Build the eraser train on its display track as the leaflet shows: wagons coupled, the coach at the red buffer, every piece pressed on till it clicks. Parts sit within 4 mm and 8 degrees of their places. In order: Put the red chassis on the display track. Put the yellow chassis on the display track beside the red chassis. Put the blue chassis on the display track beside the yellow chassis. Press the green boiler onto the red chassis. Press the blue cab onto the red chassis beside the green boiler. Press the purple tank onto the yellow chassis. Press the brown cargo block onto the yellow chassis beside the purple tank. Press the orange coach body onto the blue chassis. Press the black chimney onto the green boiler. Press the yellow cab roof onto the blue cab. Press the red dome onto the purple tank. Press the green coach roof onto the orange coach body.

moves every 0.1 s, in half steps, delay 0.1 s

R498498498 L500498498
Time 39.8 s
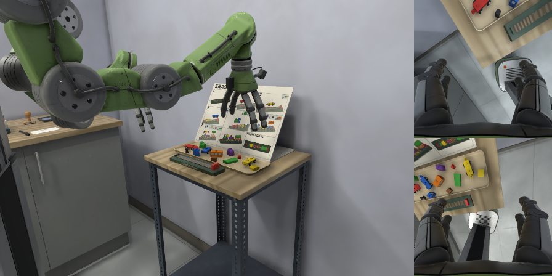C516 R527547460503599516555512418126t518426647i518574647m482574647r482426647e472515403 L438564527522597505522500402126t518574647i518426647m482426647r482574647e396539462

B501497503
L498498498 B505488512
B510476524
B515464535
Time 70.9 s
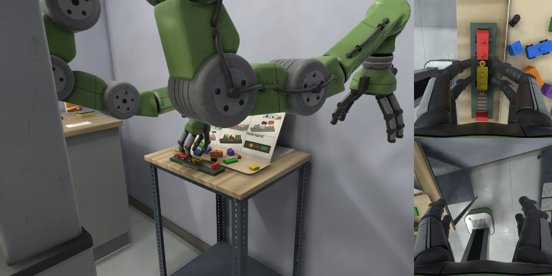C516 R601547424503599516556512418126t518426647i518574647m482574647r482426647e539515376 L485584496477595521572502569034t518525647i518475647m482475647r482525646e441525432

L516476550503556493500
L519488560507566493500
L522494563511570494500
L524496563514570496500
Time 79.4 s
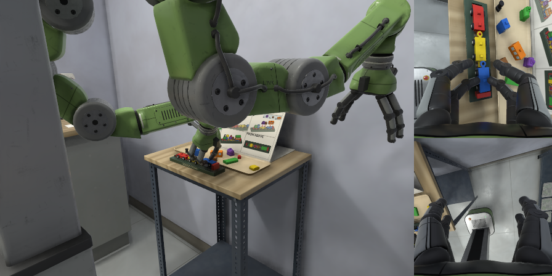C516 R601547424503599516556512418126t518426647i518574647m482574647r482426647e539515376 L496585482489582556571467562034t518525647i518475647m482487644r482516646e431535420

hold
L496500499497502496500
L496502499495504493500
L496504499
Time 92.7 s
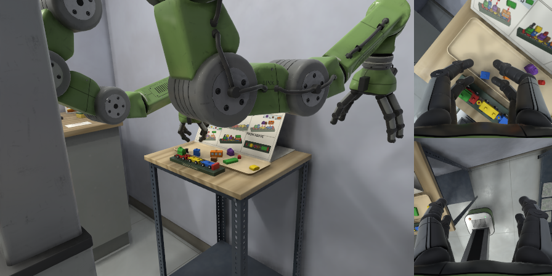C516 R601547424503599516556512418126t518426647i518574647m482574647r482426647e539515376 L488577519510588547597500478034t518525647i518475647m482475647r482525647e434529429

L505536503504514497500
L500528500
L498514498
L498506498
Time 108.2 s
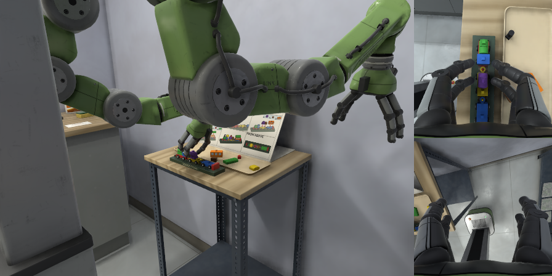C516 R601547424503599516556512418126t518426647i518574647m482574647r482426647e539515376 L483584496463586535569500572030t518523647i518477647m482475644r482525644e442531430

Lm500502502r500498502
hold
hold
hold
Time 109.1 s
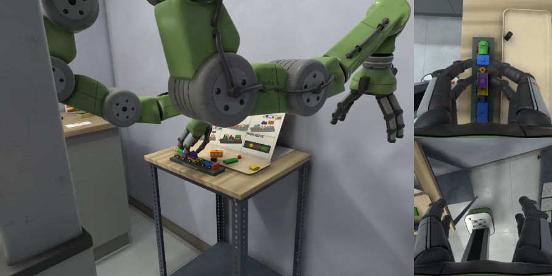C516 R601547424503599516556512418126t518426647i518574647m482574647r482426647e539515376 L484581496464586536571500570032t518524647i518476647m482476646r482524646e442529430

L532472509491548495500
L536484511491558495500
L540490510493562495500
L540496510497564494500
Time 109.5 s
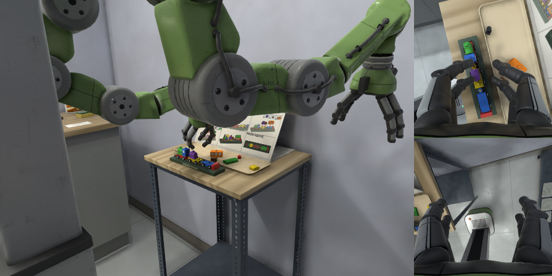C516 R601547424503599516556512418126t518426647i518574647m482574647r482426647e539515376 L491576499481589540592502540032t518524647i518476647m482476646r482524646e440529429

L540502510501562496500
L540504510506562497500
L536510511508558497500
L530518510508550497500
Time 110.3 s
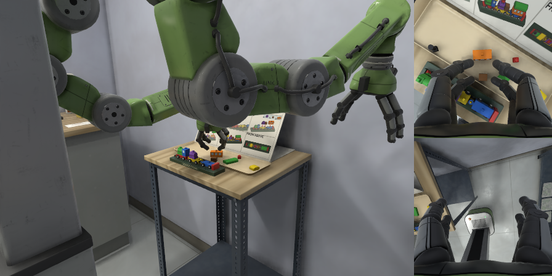C516 R601547424503599516556512418126t518426647i518574647m482574647r482426647e539515376 L505582502513587547596500474032t518524647i518476647m482476646r482524646e436533426

hold
L498504498
hold
hold
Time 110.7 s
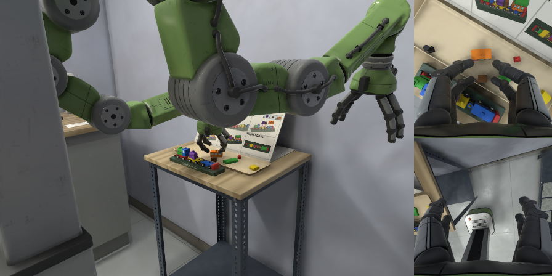C516 R601547424503599516556512418126t518426647i518574647m482574647r482426647e539515376 L506584502513587547596500473032t518524647i518476647m482476646r482524646e436534426

hold
L498508500500500498500
L496518499
L496524499
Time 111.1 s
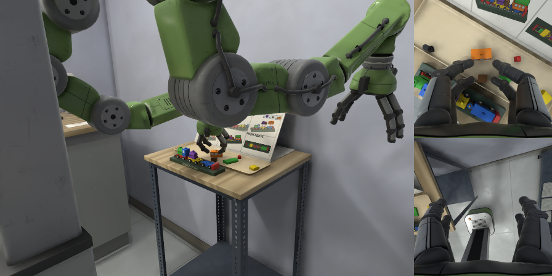C516 R601547424503599516556512418126t518426647i518574647m482574647r482426647e539515376 L506585502514587547596500473032t518524647i518476647m482476646r482524646e435535426

L498522498
L498516500
L498508498
L498504498
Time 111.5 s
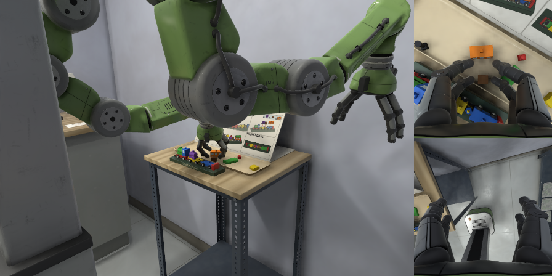C516 R601547424503599516556512418126t518426647i518574647m482574647r482426647e539515376 L505589502514587547596499473032t518524647i518476647m482476646r482524646e435536426

hold
hold
hold
Lm500510500r500490500
Lm500516495r500484495
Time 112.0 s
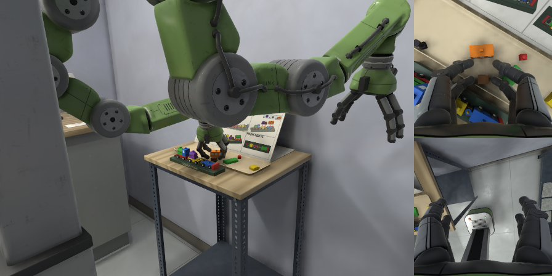C516 R601547424503599516556512418126t518426647i518574647m482574647r482426647e539515376 L505590502514587547596499473032t518524647i518476647m482477647r482523646e435536426

Lm500516495r500484495
Lm500516494r500484494
Lm500516494r500484494
hold
Lm500516493r500484493
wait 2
L498486498
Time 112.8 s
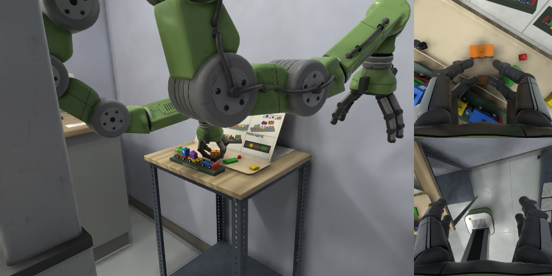C516 R601547424503599516556512418126t518426647i518574647m482574647r482426647e539515376 L505590502514587547596499473032t518524647i518476647m482484645r482516645e435536426

L498472498500498500500
L493456495498488500500
L486448490498474500500
L477454483498456500500
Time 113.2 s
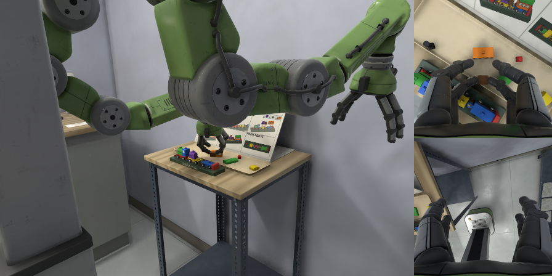C516 R601547424503599516556512418126t518426647i518574647m482574647r482426647e539515376 L504581501510587548598499482032t518524647i518476647m482484645r482516645e436533426

L471468480498442500500
L468480479498436500500
L466490479498434500500
L466496477498434500500
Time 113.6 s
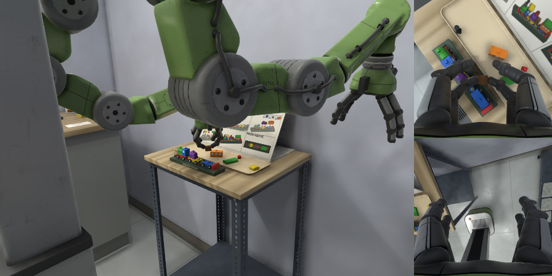C516 R601547424503599516556512418126t518426647i518574647m482574647r482426647e539515376 L497577497489588546597498526032t518524647i518476647m482484645r482516645e439531427

L466500477498434500500
L469502481498438500500
L471504482498446500500
L478510487498458500500
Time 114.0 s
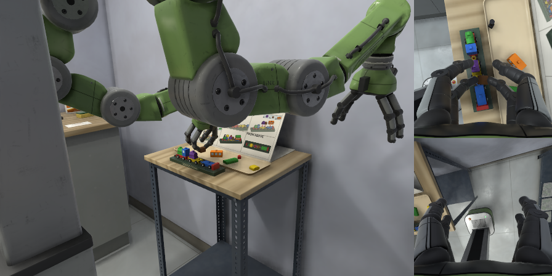C516 R601547424503599516556512418126t518426647i518574647m482574647r482426647e539515376 L490577493471589536576499565032t518524647i518476647m482484645r482516645e443529429

L485516492500472500500
L491516495500486502500
L495510497
L498504498
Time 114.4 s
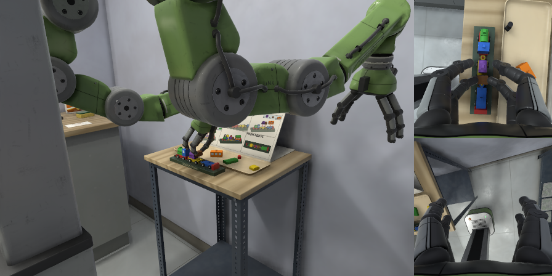C516 R601547424503599516556512418126t518426647i518574647m482574647r482426647e539515376 L488580491466588532567499574032t518524647i518476647m482484645r482516645e444530430

L498502498
hold
hold
L496504501500498498500
L494508501
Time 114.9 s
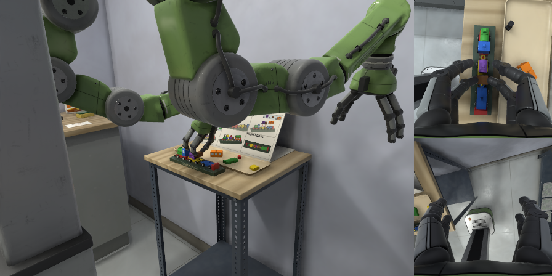C516 R601547424503599516556512418126t518426647i518574647m482574647r482426647e539515376 L488581491466588532567499574032t518524647i518476647m482484645r482516645e444530430

L494508501
L496508501
L498506498
L498506498
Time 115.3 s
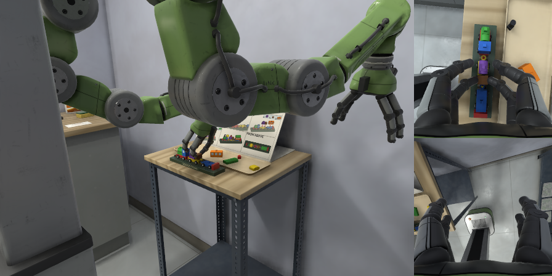C516 R601547424503599516556512418126t518426647i518574647m482574647r482426647e539515376 L488583492466589532567499575032t518524647i518476647m482484645r482516645e444531430

L498508498
L498508500
L498506500
L498508498
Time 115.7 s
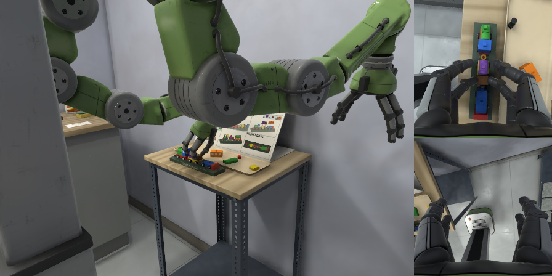C516 R601547424503599516556512418126t518426647i518574647m482574647r482426647e539515376 L488584492466589532567499574032t518524647i518476647m482484645r482516645e444531430

hold
hold
hold
Lm500490500r500510500
L496506499500500500500m500491499r500509499
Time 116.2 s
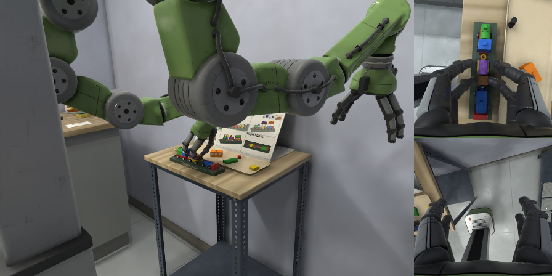C516 R601547424503599516556512418126t518426647i518574647m482574647r482426647e539515376 L488584492467589532567498574032t518524647i518476647m482483644r482517644e444531430

hold
Lm500494500r500506500
Lm500499502r500501502
Lm500502503r500499503
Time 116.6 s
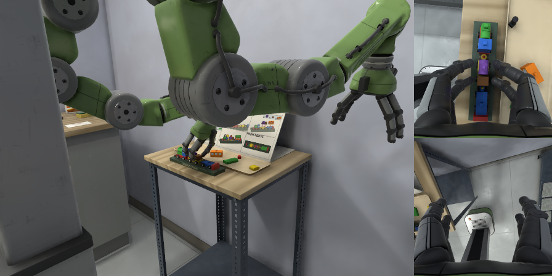C516 R601547424503599516556512418126t518426647i518574647m482574647r482426647e539515376 L488585492466589532567498574032t518524647i518476647m482474644r482526644e443532430

Lr500497502
hold
hold
hold
L500488500t500501500i500499500m500498500r500502501
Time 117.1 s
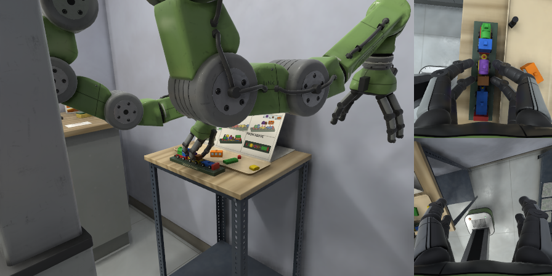C516 R601547424503599516556512418126t518426647i518574647m482574647r482426647e539515376 L488585491466589532567498574032t518524647i518476647m482477647r482523646e443532430

L503476504500498500500
L511470517500488500500r500502500
L519470531498478500500
L531478546498468500500
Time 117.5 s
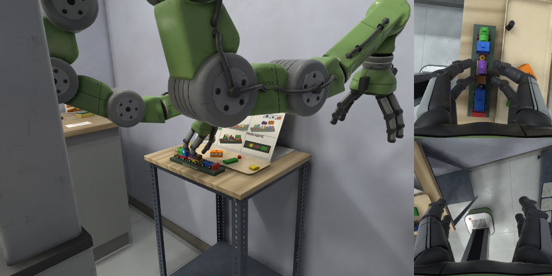C516 R601547424503599516556512418126t518426647i518574647m482574647r482426647e539515376 L489580494465589530562499578034t518525647i518475647m482475647r482525647e449528434

L539488555498462502500
L544494560500460502500
Re502502502 L543496558501462504500e581444576
L539502553503464504500
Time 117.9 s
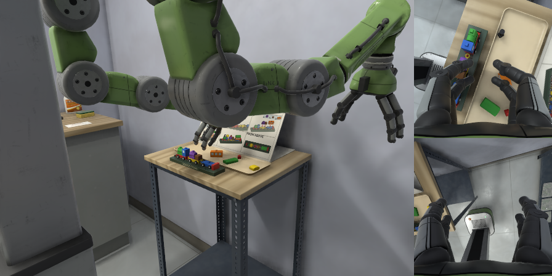C516 R601547424503599516556512418126t518426647i518574647m482574647r482426647e539515376 L498579506456588517538501592034t518525647i518475647m482475647r482525646e466519450

L531508544503468504500
L519518529502478502500
L511522517504488499500
L503520506
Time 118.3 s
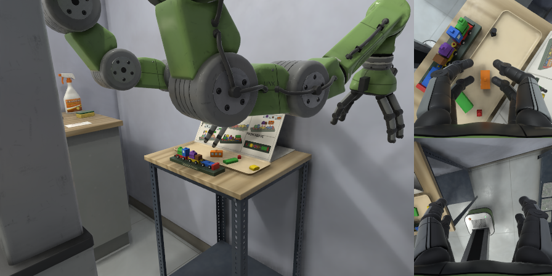C516 R601547424503599516556512418126t518426647i518574647m482574647r482426647e539515376 L504581514449586508518501598034t518525647i518475647m482475647r482525646e477513460

L500512500
L498506498
L498504498
hold
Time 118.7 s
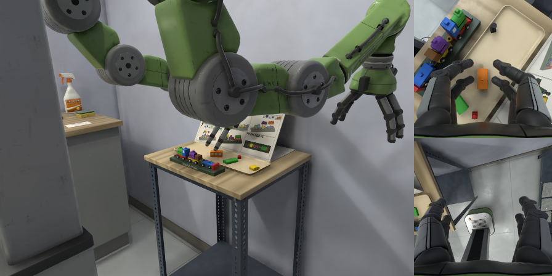C516 R601547424503599516556512418126t518426647i518574647m482574647r482426647e539515376 L505584514450586509517500598034t518525647i518475647m482475647r482525646e477514461

hold
hold
hold
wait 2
L495496497
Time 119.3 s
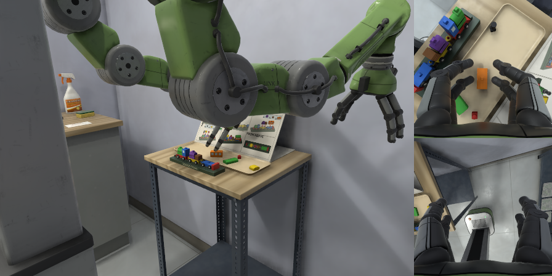C516 R601547424503599516556512418126t518426647i518574647m482574647r482426647e539515376 L505584514450586509518500598034t518525647i518475647m482475647r482525646e477514461

hold
hold
hold
L495508497
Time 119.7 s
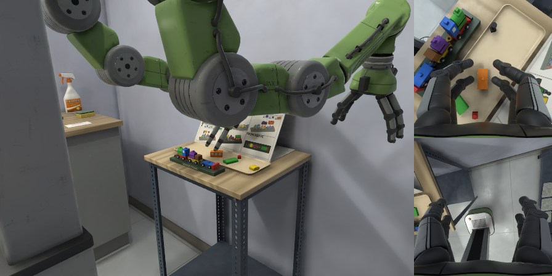C516 R601547424503599516556512418126t518426647i518574647m482574647r482426647e539515376 L505584514450586509518500598034t518525647i518475647m482475647r482525646e477514460

L495518497
L495522497
L496520499
L496516499
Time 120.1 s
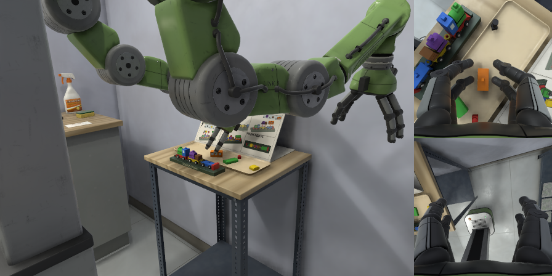C516 R601547424503599516556512418126t518426647i518574647m482574647r482426647e539515376 L504588514450586509518500598034t518525647i518475647m482475647r482525646e477516461

L498508498
L498502498
hold
hold
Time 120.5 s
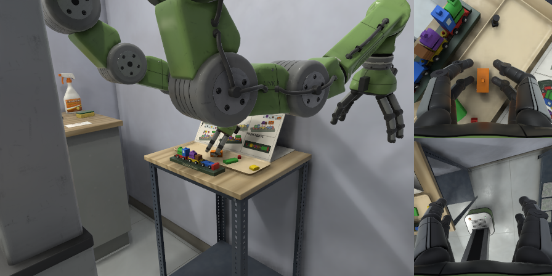C516 R601547424503599516556512418126t518426647i518574647m482574647r482426647e539515376 L504590514450586509518500598034t518525647i518475647m482475647r482525646e477516461

hold
Lm500509501r500491501
Lm500516495r500484495
Lm500517495r500484495
Lm500516494r500484494
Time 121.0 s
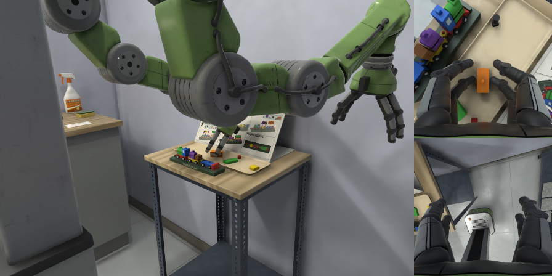C516 R601547424503599516556512418126t518426647i518574647m482574647r482426647e539515376 L504590514450586509518500598034t518525647i518475647m482482646r482518646e477516461

Lm500516494r500484494
hold
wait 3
L497486496
L495472495500502500500
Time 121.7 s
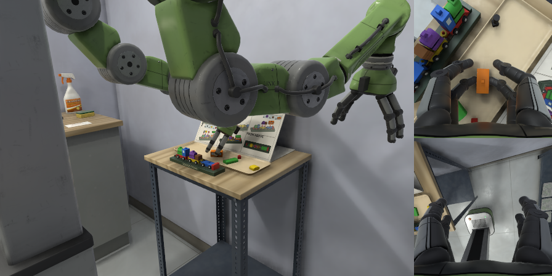C516 R601547424503599516556512418126t518426647i518574647m482574647r482426647e539515376 L504589514450586509518500598034t518525647i518475647m482483646r482518645e477516461

L493460483500508498500
L488456463500518498500
L485462442500528500500
L480474426498536502500
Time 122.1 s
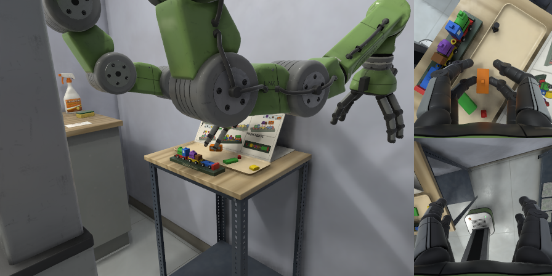C516 R601547424503599516556512418126t518426647i518574647m482574647r482426647e539515376 L503581507453587515530499595034t518525647i518475647m482483646r482518645e470519451

L479488418498540502500
L479496418498540502500
L480498424498538502500
L484500434498536500500
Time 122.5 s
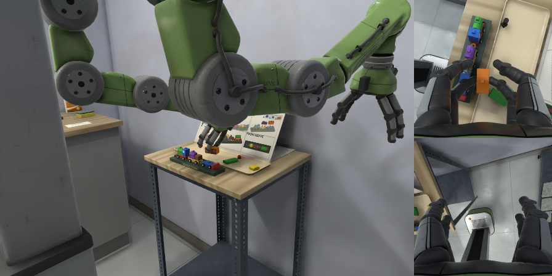C516 R601547424503599516556512418126t518426647i518574647m482574647r482426647e539515376 L499579491460587528556499583034t518525647i518475647m482483646r482518645e457524436

L486504448498528500500
L488508461498518502500
L493508479498510502500
L497508494
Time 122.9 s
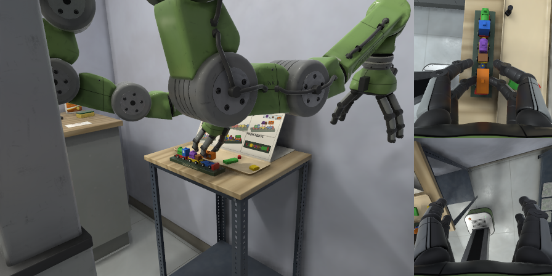C516 R601547424503599516556512418126t518426647i518574647m482574647r482426647e539515376 L497580483464587533568500573034t518525647i518475647m482483646r482518645e449527429

L500506500
L498504500
hold
hold
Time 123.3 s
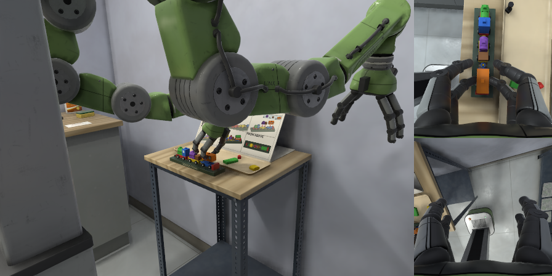C516 R601547424503599516556512418126t518426647i518574647m482574647r482426647e539515376 L497581483464587533568501573034t518525647i518475647m482483646r482518645e450527429

hold
L498504498
L498508498498500498500
L498508500
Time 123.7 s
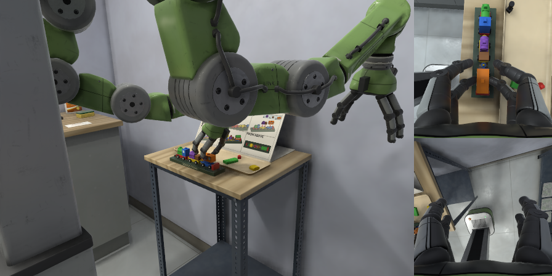C516 R601547424503599516556512418126t518426647i518574647m482574647r482426647e539515376 L497582482464587533568501573034t518525647i518475647m482483646r482518645e450527429

L498506500
L498506498
L498506498
L498508498
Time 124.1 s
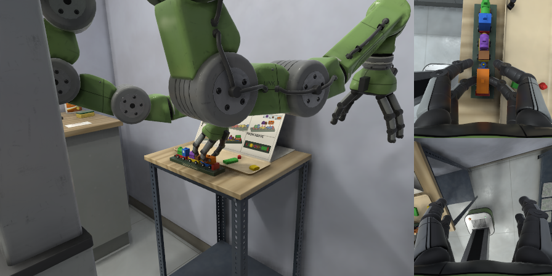C516 R601547424503599516556512418126t518426647i518574647m482574647r482426647e539515376 L497584482464588532568501573034t518525647i518475647m482483646r482518645e449528429

L498506500
L498508500
L498510498
hold
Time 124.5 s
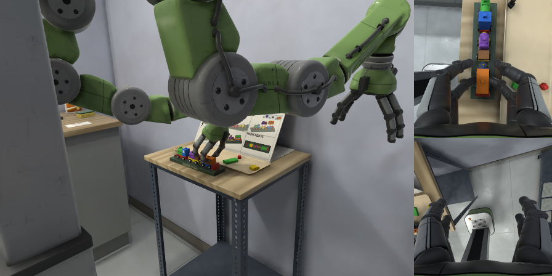C516 R601547424503599516556512418126t518426647i518574647m482574647r482426647e539515376 L497584483465588532568501573034t518525647i518475647m482483645r482517645e450529430

hold
Lm500495500r500505500
Lm500491500r500509499
Lm500491499r500508498
Lm500492500r500509499
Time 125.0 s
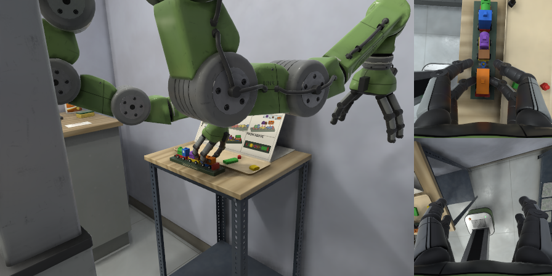C516 R601547424503599516556512418126t518426647i518574647m482574647r482426647e539515376 L497586482464588532568501573034t518525647i518475647m482478645r482522644e450529429

Lm500498501r500504501
L496498499m500501502r500500503
hold
Lr500497502
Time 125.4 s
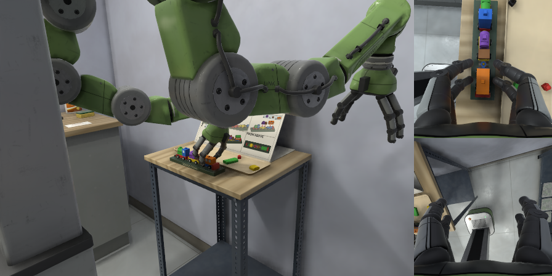C516 R601547424503599516556512418126t518426647i518574647m482574647r482426647e539515376 L497586482464588532568501573034t518525647i518475647m482474646r482527645e449529429

hold
Lm500501500
hold
hold
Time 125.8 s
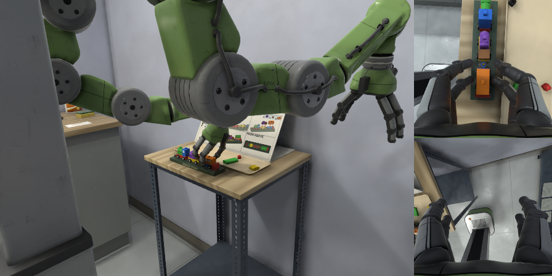C516 R601547424503599516556512418126t518426647i518574647m482574647r482426647e539515376 L497586483464588532568501573034t518525647i518475647m482475647r482525647e449529429

L498484500t500495500i500506500m500505500r500495500
L496470503500502498500
L489456518498514498500t500495500i500506500m500505500r500495500
L478452540495528497500t500496499i500506499m500505499r500495499
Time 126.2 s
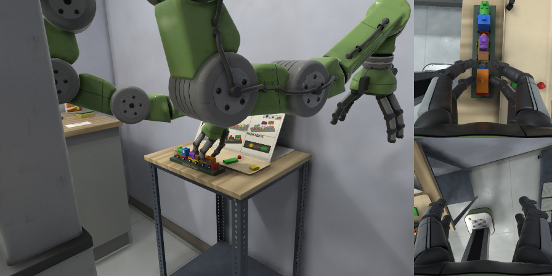C516 R601547424503599516556512418126t518426647i518574647m482574647r482426647e539515376 L497580484467588533571501570024t518520647i518480647m482480647r482520647e448527429

L466460566493546495500t500489496i500516494m500516494r500484494
L457476588493562495500t500497499i500504499m500504499r500496499
L453488598497570494500t500493498i500510497m500509497r500491497
L453496600501572496500t500505502i500492503m500493503r500507503
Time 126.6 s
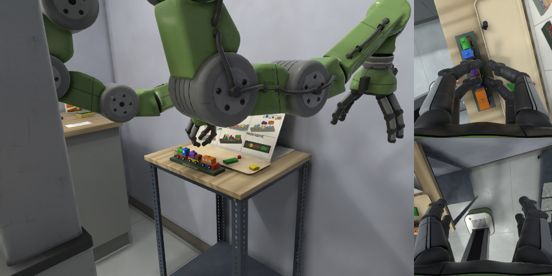C516 R601547424503599516556512418126t518426647i518574647m482574647r482426647e539515376 L489574502485591539594500535008t518514645i518489644m482489644r482512644e439528429

L453500598506572497500t500504502
L454504596510570498500
L459516585514564498500
L465528572514552498500
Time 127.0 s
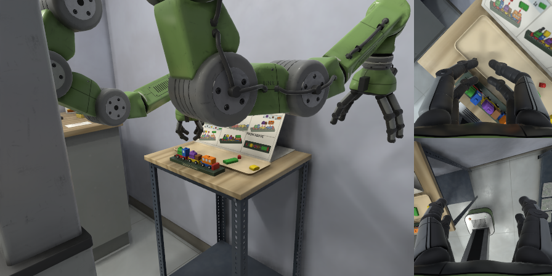C516 R601547424503599516556512418126t518426647i518574647m482574647r482426647e539515376 L481576522508589545599499485019t518517647i518483647m482483646r482517646e433530430

L477538544510532498500
L489540518506514499500
L496530503
L500516498502502500500
